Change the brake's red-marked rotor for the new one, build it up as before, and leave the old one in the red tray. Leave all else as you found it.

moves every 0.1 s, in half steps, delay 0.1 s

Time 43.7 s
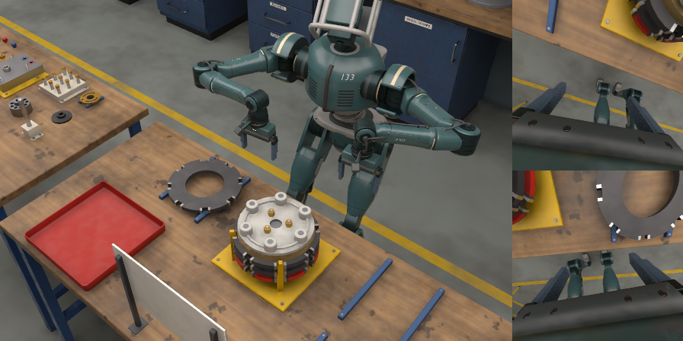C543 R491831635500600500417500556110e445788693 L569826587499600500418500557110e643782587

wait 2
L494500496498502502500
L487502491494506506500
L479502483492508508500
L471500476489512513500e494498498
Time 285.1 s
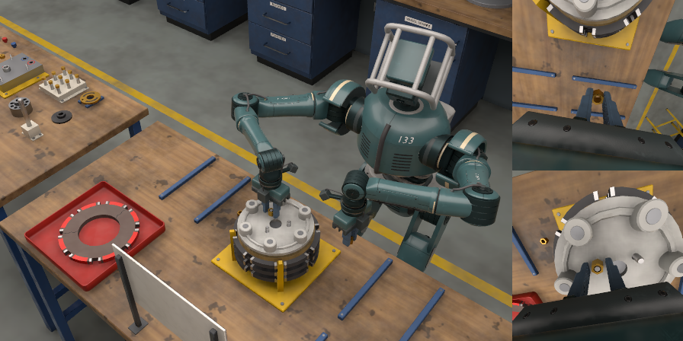C543 R500830561500600500589500454029e480783634 L553817522500600500573500569018e624761497

R500500500500382500500
R500500500498382500500
R500500500500382500500e500500500
R500500500500382500500
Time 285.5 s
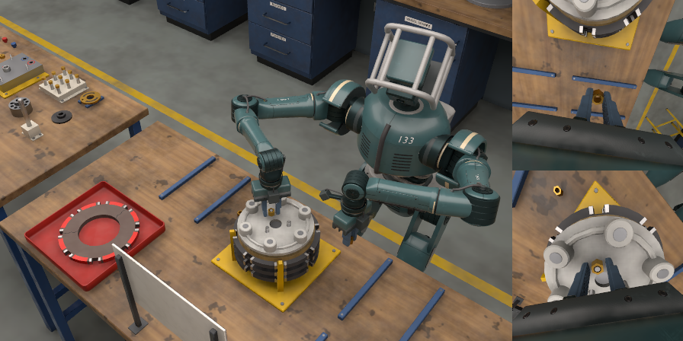C543 R500830561500600500592500540029e480784634 L553817522500600500573500569018e624761497

R502500500500380498500
R500502500500382498500
R498500500500382500500
R500500500500382500500
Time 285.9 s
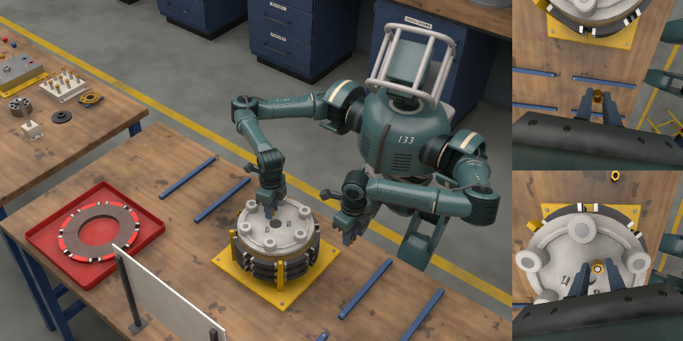C543 R500830561500600500526500597029e480785634 L553817522500600500573500569018e624761497

R502500500500382500500e500500500
R500500500500382500500
R500500500500382500500
R500500500500382500500
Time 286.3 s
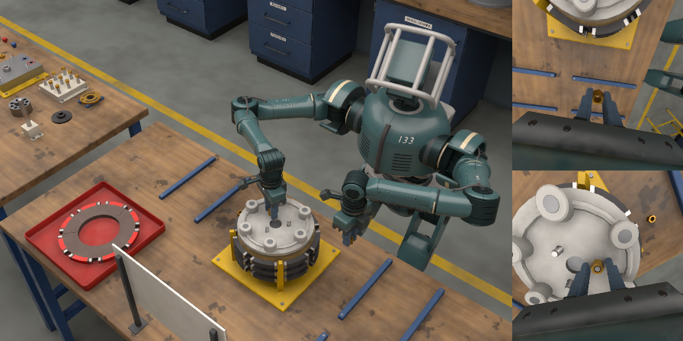C543 R500830561500600500440500580029e480786633 L553817522500600500573500569018e624761497

R500500500500382500500
R500500500500382500500e500498500
R500500500500390500471
R500500500500432500500
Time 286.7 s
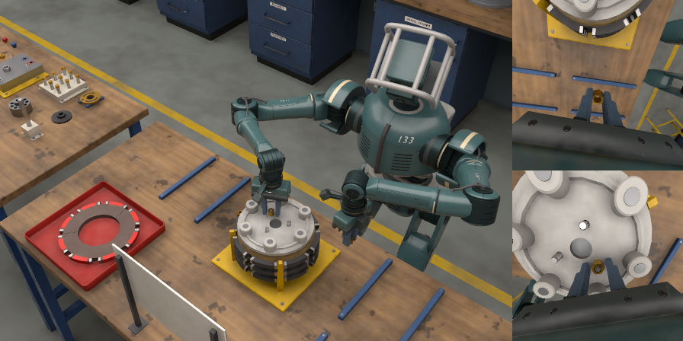C543 R500830561500600500400500506028e480786633 L553817522500600500573500569018e624760497

R500500500500476500500
hold
hold
hold
R500500500500550500500
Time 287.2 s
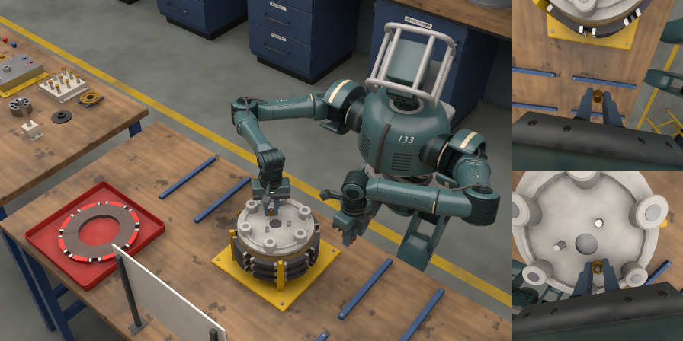C543 R500830561500600500400500495018e480786633 L553817522500600500573500569018e624761497

R500500500500600500500
R500500500500616500500
R500500500500618500500e500492502
R500500500500618500500
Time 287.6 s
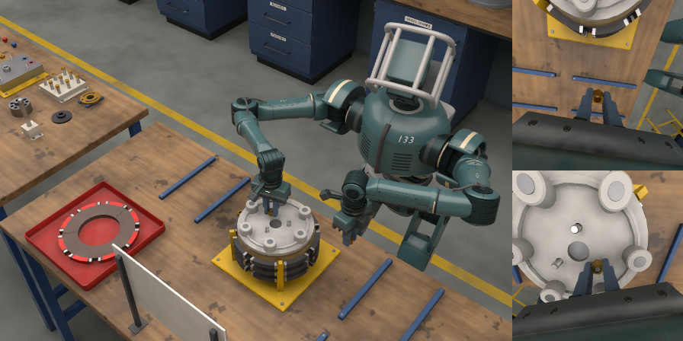C543 R500830561500600500421500561018e480786633 L553817522500600500573500569018e624761497

R500500500500618500500
R500500500500618500500
R500500500500618500500
R500500500500618500500e500492502
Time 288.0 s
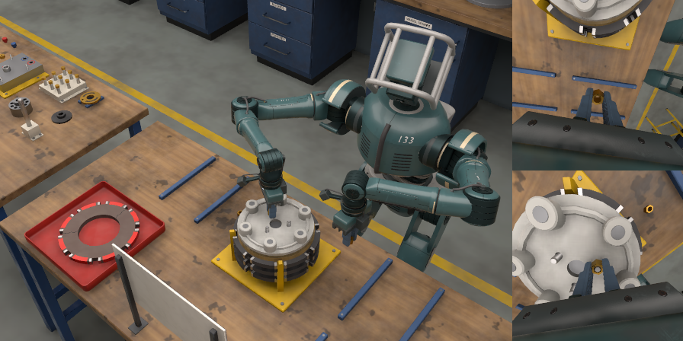C543 R500830561500600500487500599018e480785633 L553817522500600500573500569018e624761497

R500500500500618500500
R500500500500618500500
R500500500500618500500
R500500500500618500500e500494502
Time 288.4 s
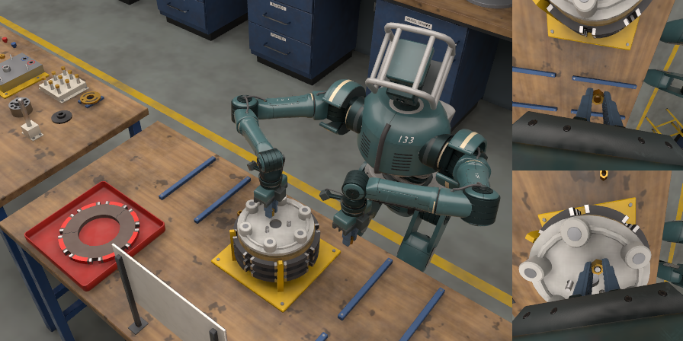C543 R500830561500600500577500564018e480784634 L553817522500600500573500569018e624761497

R500498500500618500500
R500498500500620500500
R500498500500620500500
R500498500500618500500e502488498
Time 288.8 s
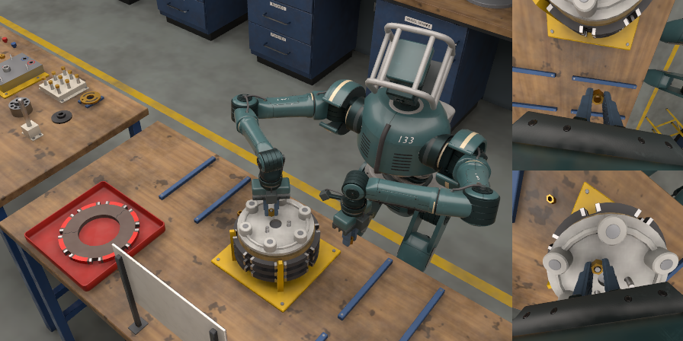C543 R500830561500600500598500480018e480784634 L553817522500600500573500569018e624761497

R500498500500618500500
R500498500500618500500
R500498500500618500500
R500498500500618500500
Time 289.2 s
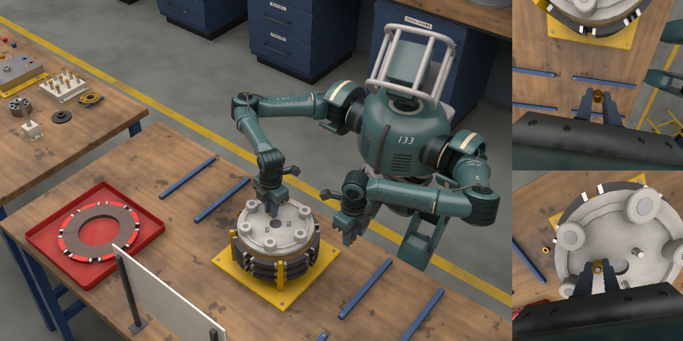C543 R500830561500600500555500417018e480782634 L553817522500600500573500569018e624761497

R500498500500618500500
R500498500500618500500e502486498
R500498500500610500511
R500498500500568500500
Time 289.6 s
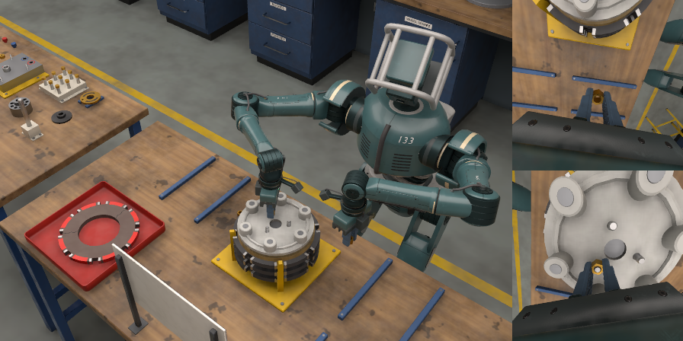C543 R500830561500600500460500408018e481780634 L553817522500600500573500569018e624761497

R500498500502524500500
hold
R500502500500492500500
R500502502500452500500
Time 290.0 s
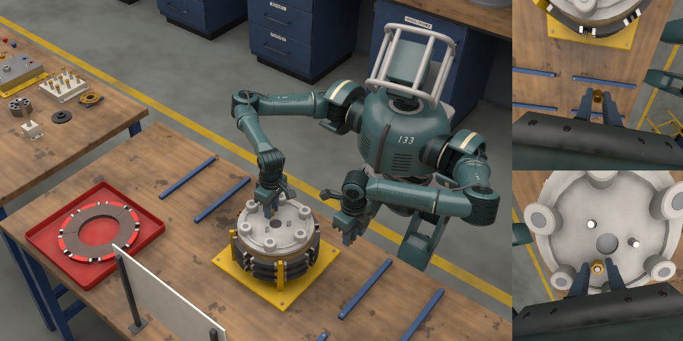C543 R500830561500600500443500418029e481780634 L553817522500600500573500569018e624761497

R500500502500408500500
R500500500500390500500
R500500500500386498500
R500500500500386498500
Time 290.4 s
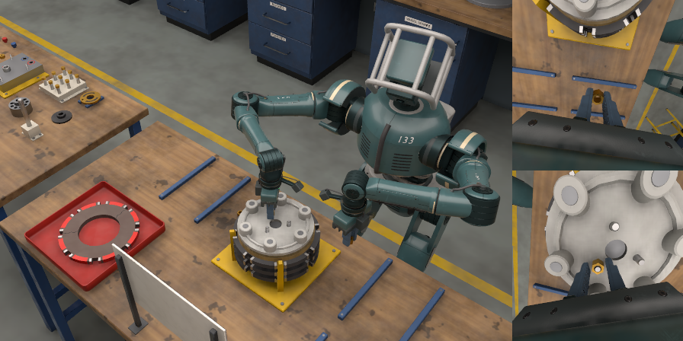C543 R500830561500600500506500400029e480782634 L553817522500600500573500569018e624761497

R500500500500386500500e500500500
R500500500500386500500
R500500500500386500500
R500500500500386500500
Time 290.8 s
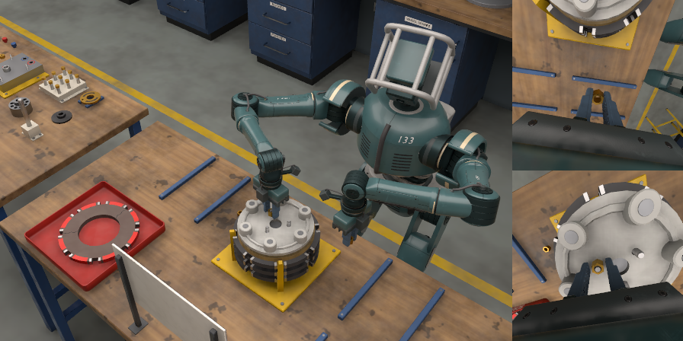C543 R500830561500600500580500440029e480783634 L553817522500600500573500569018e624761497

R500500500500386500500
R500500500500386498500
R500500500500386498500e500500500
R500500500498386500500
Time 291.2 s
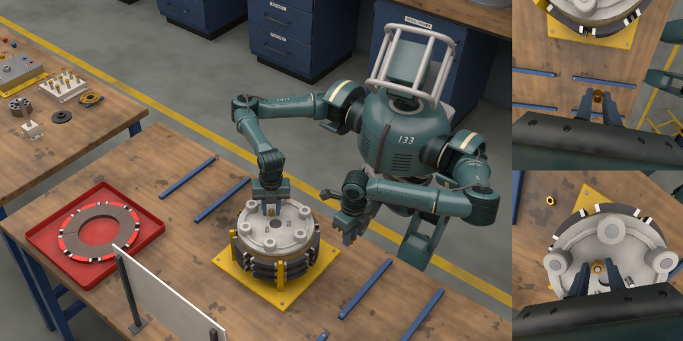C543 R500830561500600501598500522029e480784633 L553817522500600500573500569018e624761497

R500500500498386500500
R500500500500386500500
R500500500500386500500
R500500500500386500500
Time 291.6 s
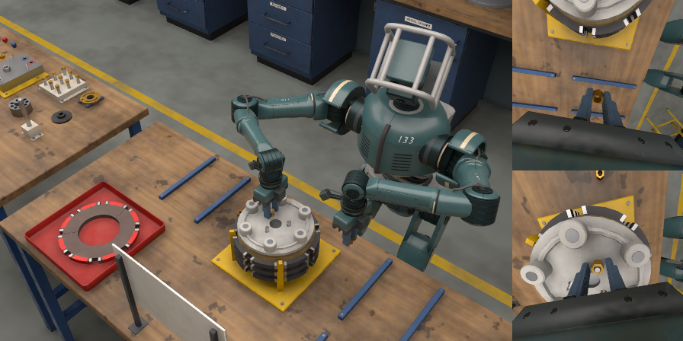C543 R500830561500600500547500589029e480785634 L553817522500600500573500569018e624761497

R500500500500386500500e500500500
R500500500500386500500
R500500500500394500471
R500500500502434500500
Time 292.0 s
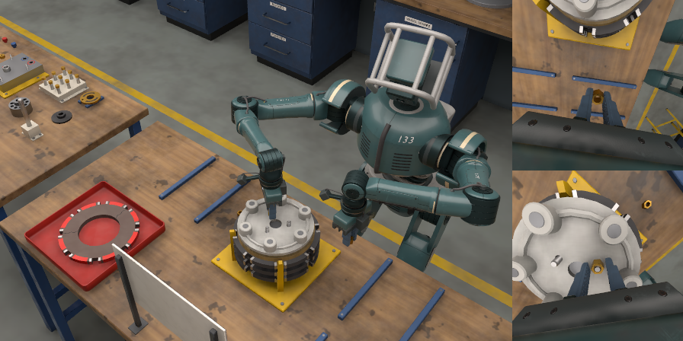C543 R500830561500600500464500593028e480786634 L553817522500600500573500569018e624761497

R500500500500476500500
R500500500500496500500
hold
hold
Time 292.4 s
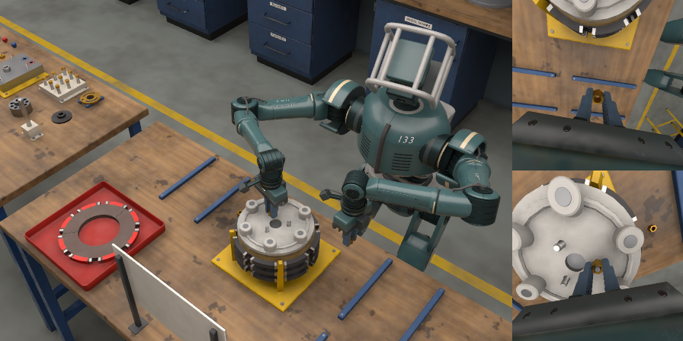C543 R500830561500600500446500584018e480786633 L553817522500600500573500569018e624761497

R500500500500546500500
R500500500500592500500
R500500500500608500500e500492502
R500500500500608500500
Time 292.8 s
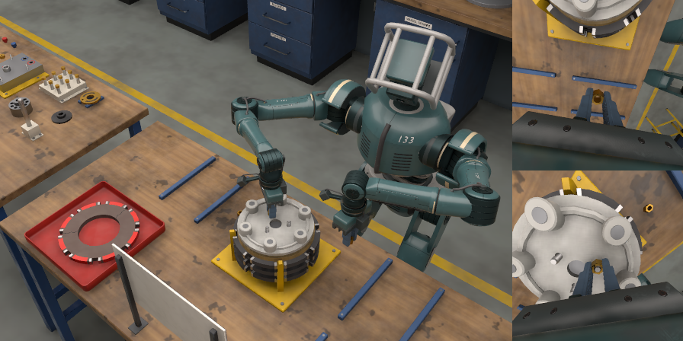C543 R500830561500600500497500600018e480785633 L553817522500600500573500569018e624761497

R500500500500608500500
R500500500500608500500
R500500500500608500500
R500500500500608500500e500492502
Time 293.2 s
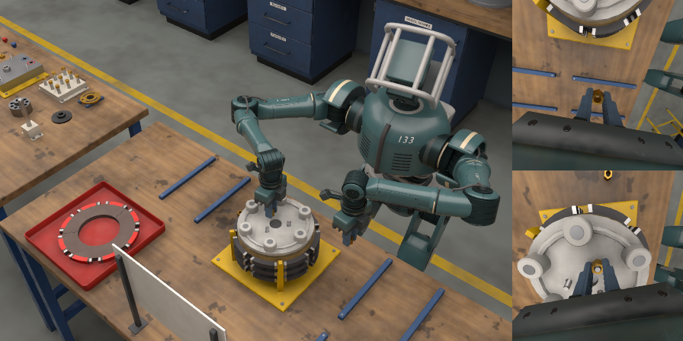C543 R500830561500600500571500570018e480785634 L553817522500600500573500569018e624761497

R500500500500608500500
R500500500500608500500
R500500500500608500500
R500500500502608500500
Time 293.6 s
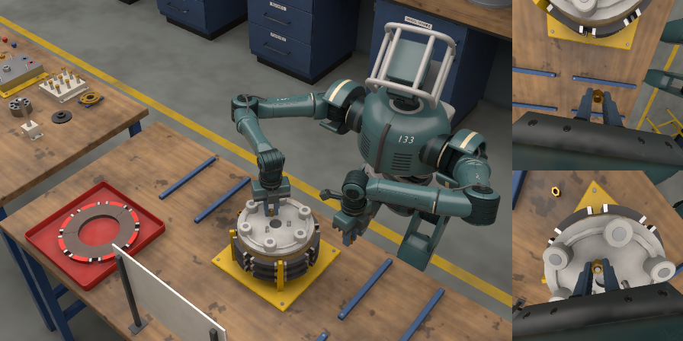C543 R500830561500600500600500506018e480784634 L553817522500600500573500569018e624760497

R500500500502608500500e502488498
R500500500500608500500
R500500500500610500500
R500500500502610500500
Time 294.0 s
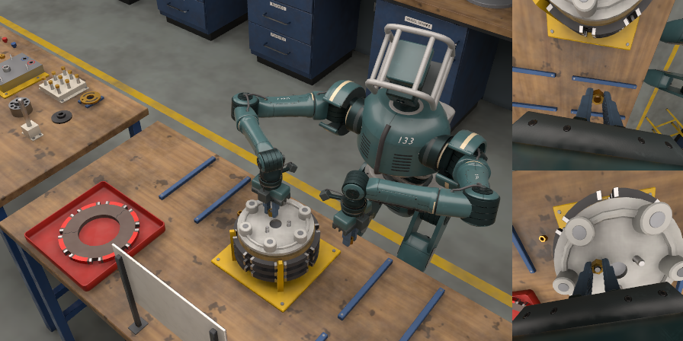C543 R500830561500600500572500431018e480782634 L553817522500600500573500569018e624761497

R500500500502608500500
R500500500500608500500
R500500500500608500500
R500498500500606500500e500490502
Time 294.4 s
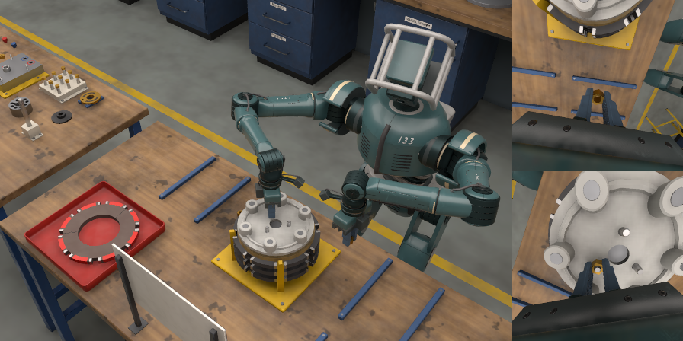C543 R500830561500600500498500400018e480782634 L553817522500600500573500569018e624761497

R500498500500592500500
R500498500500580500500
R500498500500574500500
R500498500500568500500
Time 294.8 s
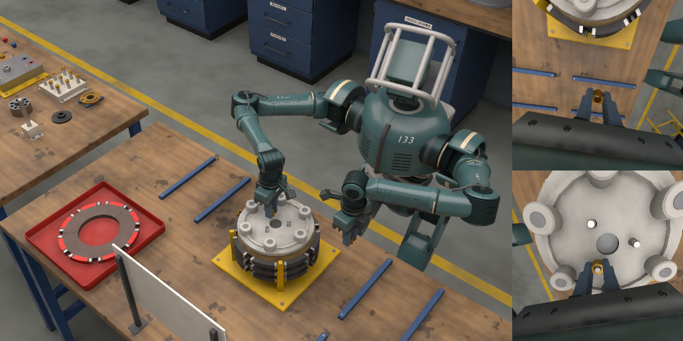C543 R500830561500600500432500427019e480781634 L553817522500600500573500569018e624761497

R500498500500546500500
hold
hold
hold
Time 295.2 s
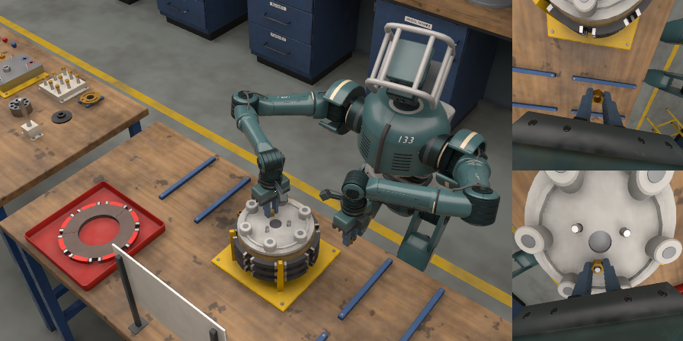C543 R500830561500600500419500441020e480781634 L553817522500600500573500569018e624761497

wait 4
R500498500500502500510
R500498500500502500509
hold
hold
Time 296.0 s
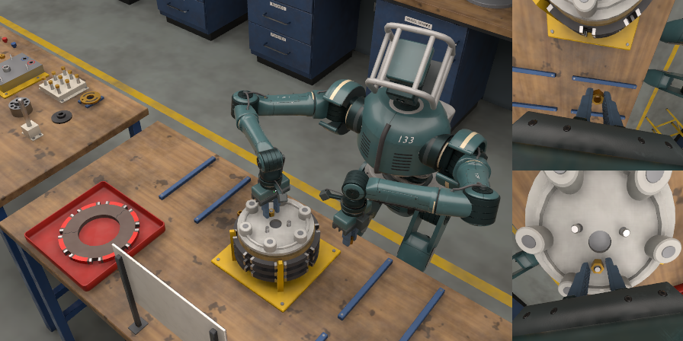C543 R500830561500600499419500442029e480780634 L553817522500600500573500569018e624761497

R500488500 L490500509500498500500
R500466500 L473500521
R494450506 L450500535500496500500
R487448519 L430502548500494500500
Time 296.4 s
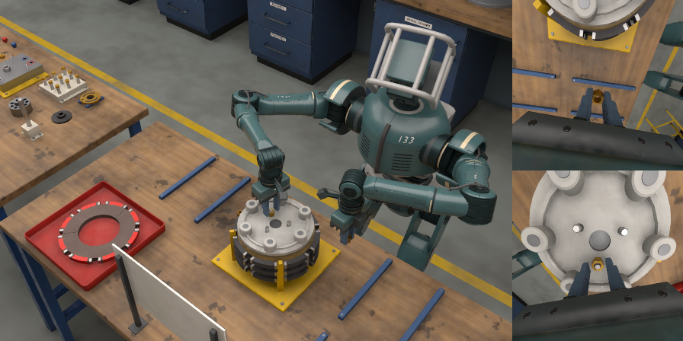C543 R500826561500600500419500442029e481779634 L550817524500600500572500569018e621760498

R474460539500498500515 L419502558500492500500
R457482562502496500500e498496566 L415502563498492500500
R446496577502496500500e500502580 L415502561498494502500
R442500583500496500500 L415500561500494502500
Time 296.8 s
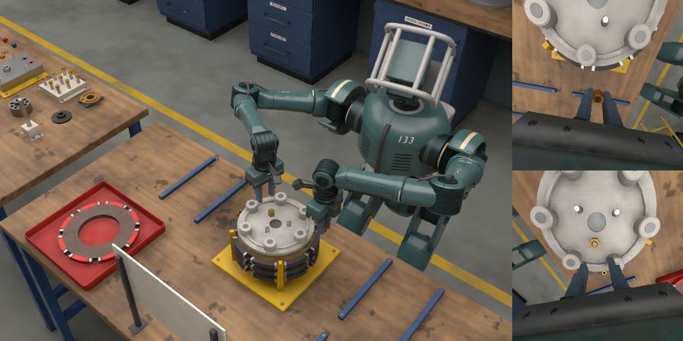C543 R492818572500600500420500440044e481777647 L531818538501600500568500574018e598760511

R443500585500496500500 L421500556500494502500
R441502587500494500500 L429504552500494502500
R444518579 L446514539500494502500
R454546567502496500500 L469528522
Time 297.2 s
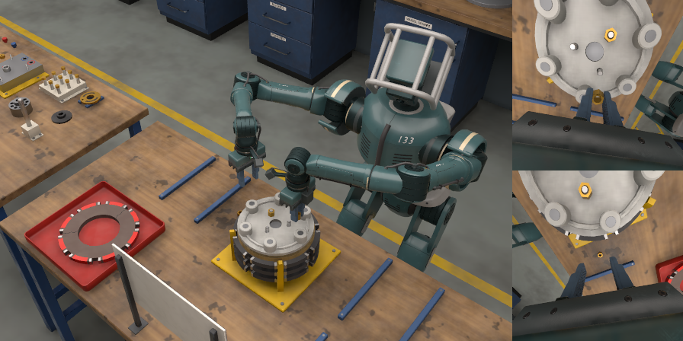C543 R481818588500600500422500438044e482780662 L516818549500600500565500576018e586762521

R468572546 L486528507
R485590523
R496600506 L500502500
R500602500
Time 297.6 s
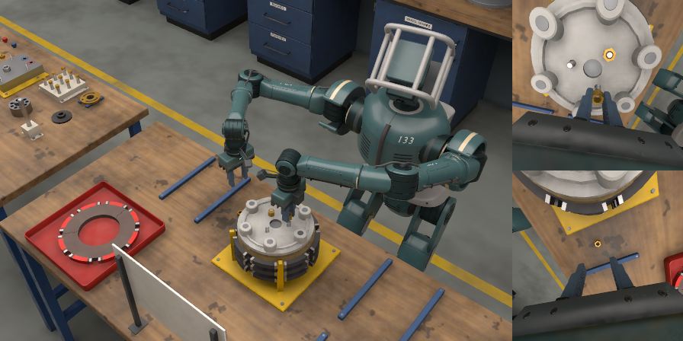C543 R473836599500600500423501436044e485787673 L512823552500600500564500577018e582765525

R500590500
R500568500e498510500
R502542500e498502498
R502516500
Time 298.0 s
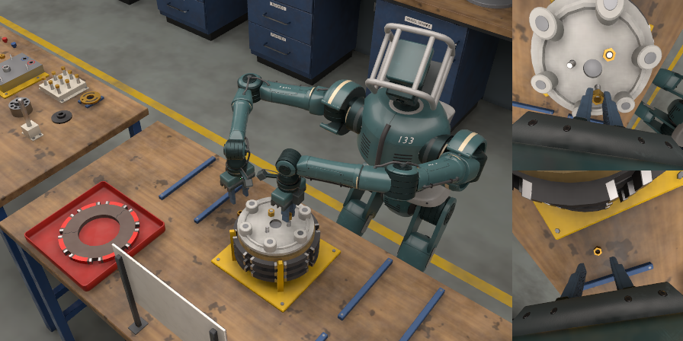C543 R474853599500600500423501436044e485790672 L512823552500600500564500577018e582765525

R500502500
hold
hold
hold
L500514500
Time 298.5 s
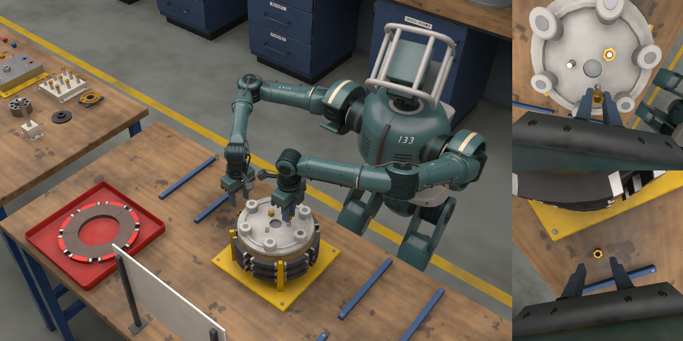C543 R474854599500600500423500436044e485790672 L512823552500600500564500577018e582765525

L500526500
L500530500
L500528500
L500518500
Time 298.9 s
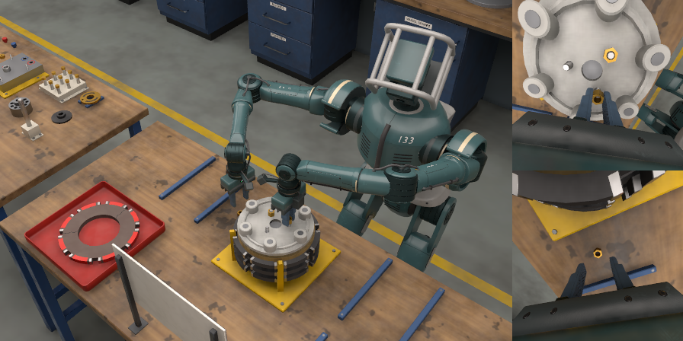C543 R474854599500600500423500436044e485790672 L512829552500600500564500577018e582768524

hold
hold
R500518500 L500504500500550500500
R500538500 L500504500500600498500
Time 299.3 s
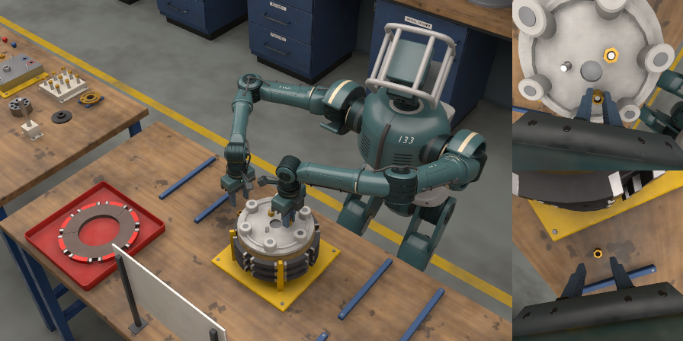C543 R474856599500600500423500436044e485790672 L512829552500600500574500567018e582768524

R498556502500502500500 L500504500500618498500
R498566502 L500504500500618498500
R498558502 L500504500500618498500
R500542500 L500504500500620498500
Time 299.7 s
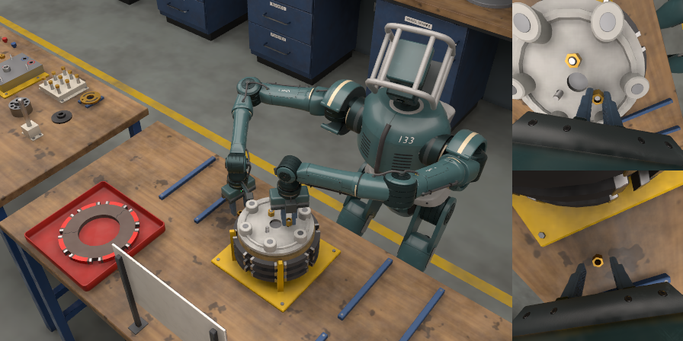C543 R474868599500600500422500437044e484793671 L512829552500600500599500485018e582771523

R500522500 L500504500500620498500
L500504500500620498500
L500504500500620498500
L500504500500620496500
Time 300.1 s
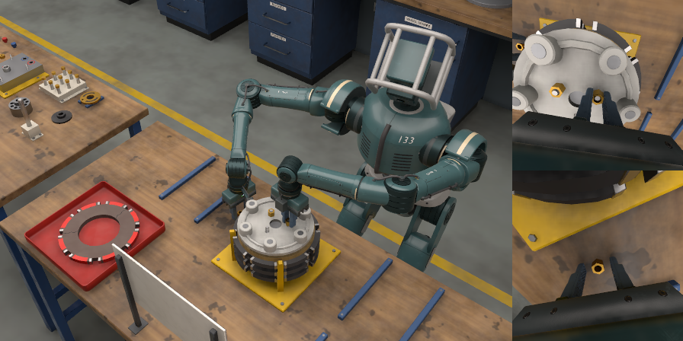C543 R474871599500600500422500437044e484794670 L512829552499600501550501413018e582774521

L500504500498620496500
L498504500498620498500
L498504500500620498500
L498504500500620496500
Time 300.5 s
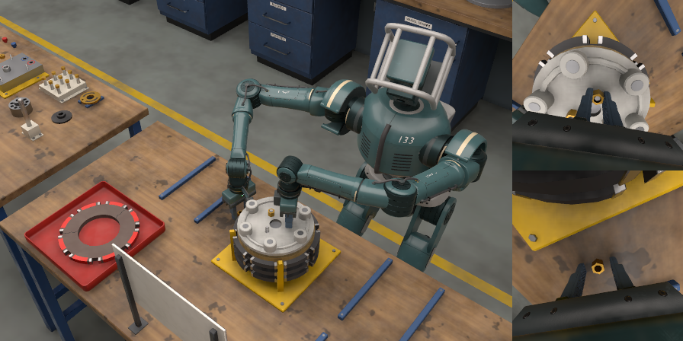C543 R474871599500600500422500437044e484794670 L512829551499600500474500403018e581776521

L498504500498620496500
L498504502500620498500
L498504502500620498500
L498504502500620498500
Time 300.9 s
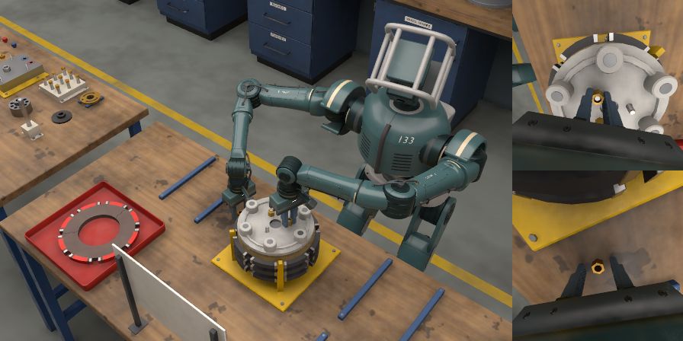C543 R474871599500600500422500437044e484794670 L512829551500600500405500470018e581778521

L498504502500620498500
L500504502500618498500
L500504502500618496500
L500504502500620496500
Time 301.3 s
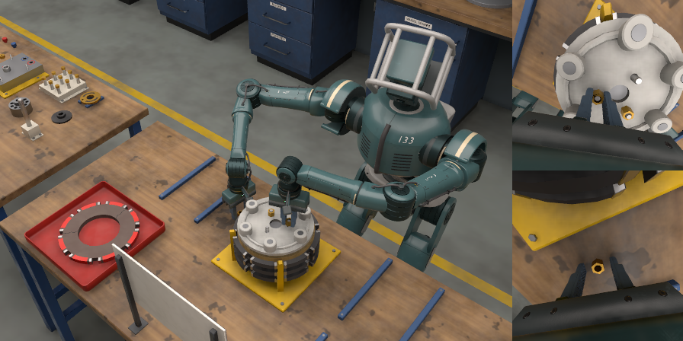C543 R474871599500600500422500437044e484794670 L512829551499600500417499555018e581779521

L500504502500620496500
R500502500500500500460 L500504502500612496511
R500502500500500500460 L500504502500570496500
R500500500500500500460 L500502502500526498500
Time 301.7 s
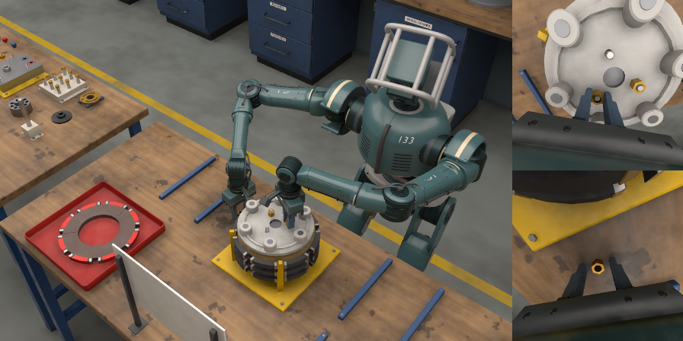C543 R474871599500600500422500437033e484794670 L512830552500600500476500597029e580781521

hold
hold
hold
R500496500 L500500500500492500500
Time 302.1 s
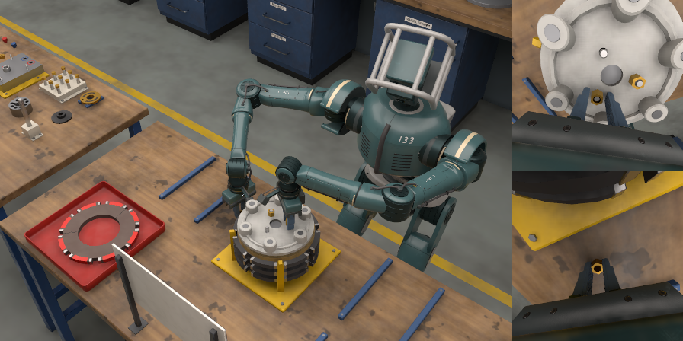C543 R474871599500600500422500437018e484794670 L512830552500600500478500598029e580780521

R500476500 L500500500498450500500
R500450500 L500500500498406500500
R500422500 L500500500500386502500
R500402498500498500500 L500500500500382502500
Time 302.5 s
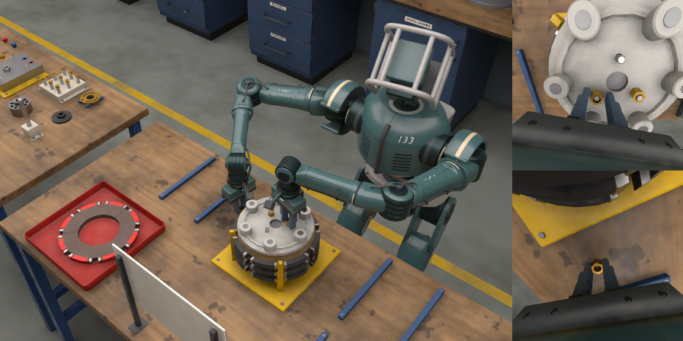C543 R474863599500600500422500437018e485793671 L512830552500600500436500577029e580780522

R500400498500484500500 L502500500500382502500
R500404500500464500500e502474504 L500500500500382502500e502500498
R500404500500434500500e500472500 L500500498500382502500e502488500
R500400500500408498500 L500500500498382502500
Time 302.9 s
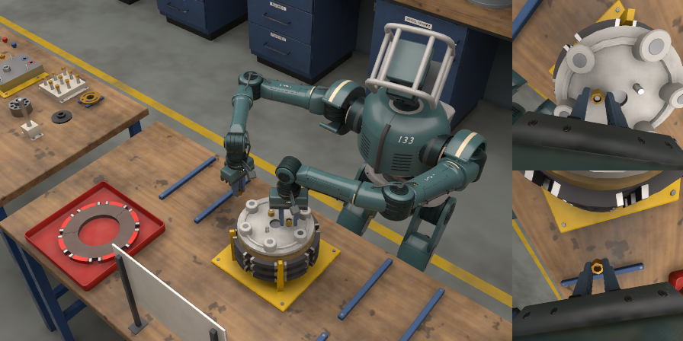C543 R474839599500600500443499418018e486787674 L512830552500600500401500487029e581778521

R500400498500398498500 L500500500498382502500
R498408498500396500500 L500500500500382502500
R496438498500398500500 L500500500500382502500
R496468500500400500500 L500500500500382502500
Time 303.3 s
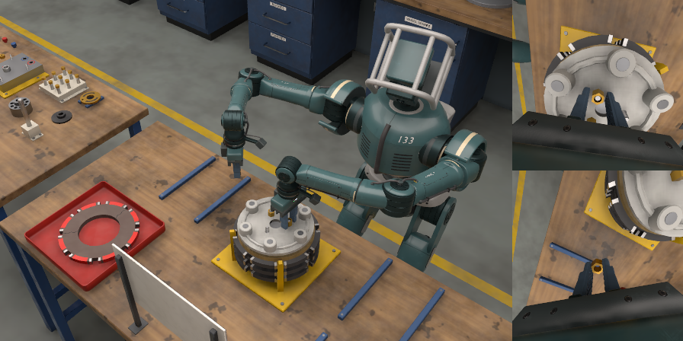C543 R473820599500600500517500402018e485783671 L512830552500600500449500414029e581776522

R494488500500396500500 L500500500500382502500
R492496498500390500500e500496500 L500500500500382502500
R492500498500388500500e500494498 L500500500500382502500
R492500498500390500500 L500500500500382502500
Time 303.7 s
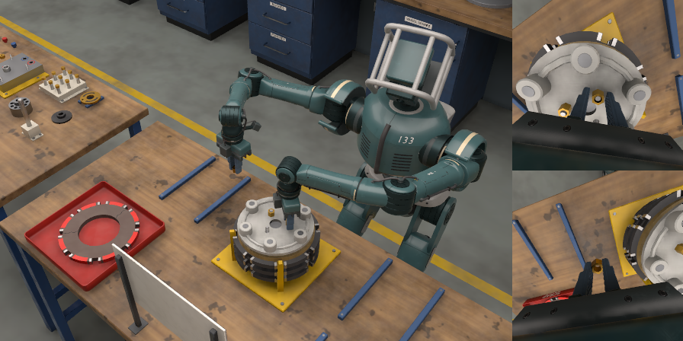C543 R472818599500600500577500437018e485783671 L512830552500600500524500403029e581775522

R492500500500390500500 L500498500500382500500
R492498500500388500500 L500500500500382500500
R492498500498388500500 L500500500498382502500
R492498498498388500500 L500500500500382502500
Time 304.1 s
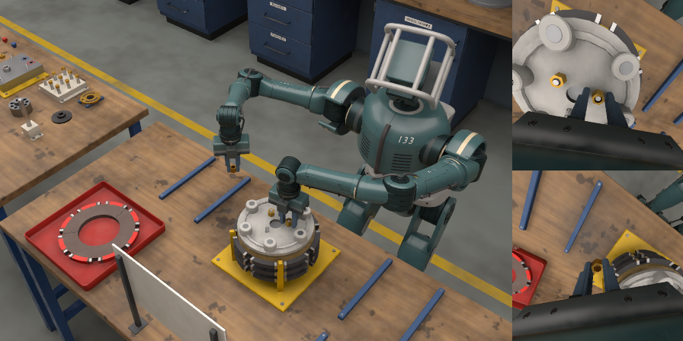C543 R470818599500600500597500526018e484783670 L512830552500600500595500469029e581772523

R492498498500388500500e500496500 L500500500500382502500
R494498498500390500500 L500498500500382502500
R494498500500390500500 L500500500500382502500
R492500500500388500500 L500500500500390500500
